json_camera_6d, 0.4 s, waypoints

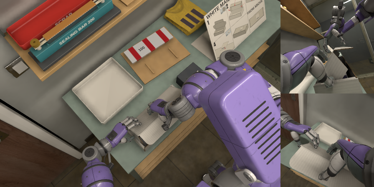R 77 110 1071, 6 56 82, -67 -59 45, 77, tips 15 1 125, 21 93 126, 4 93 125, -12 93 122. L -22 166 1118, 68 -4 73, -32 88 35, 62, tips 14 -9 122, 21 -85 125, 4 -85 125, -12 -85 122. Base. Camera 1199, -8 -40 -92
{"right": {"position": [0.077, 0.110, 1.071], "rotation": [-0.744, 0.575, -0.341, -0.666, -0.594, 0.451], "gripper": 0.077, "thumb": [0.015, 0.001, 0.125], "index": [0.021, 0.093, 0.126], "middle": [0.004, 0.093, 0.125], "ring": [-0.012, 0.093, 0.122]}, "left": {"position": [-0.022, 0.166, 1.118], "rotation": [0.659, 0.467, -0.590, -0.316, 0.883, 0.347], "gripper": 0.062, "thumb": [0.014, -0.009, 0.122], "index": [0.021, -0.085, 0.125], "middle": [0.004, -0.085, 0.125], "ring": [-0.012, -0.085, 0.122]}, "base": [0.000, 0.000, 0.000]}

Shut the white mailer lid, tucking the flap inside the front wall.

{"right": {"position": [0.075, 0.123, 1.086], "rotation": [-0.741, 0.579, -0.340, -0.669, -0.600, 0.438], "gripper": 0.078, "thumb": [0.015, 0.001, 0.125], "index": [0.021, 0.093, 0.126], "middle": [0.004, 0.093, 0.125], "ring": [-0.012, 0.093, 0.122]}, "left": {"position": [-0.022, 0.170, 1.123], "rotation": [0.660, 0.468, -0.588, -0.322, 0.883, 0.341], "gripper": 0.070, "thumb": [0.012, 0.002, 0.121], "index": [0.021, -0.078, 0.125], "middle": [0.004, -0.085, 0.125], "ring": [-0.012, -0.086, 0.122]}, "base": [0.000, 0.000, 0.000]}
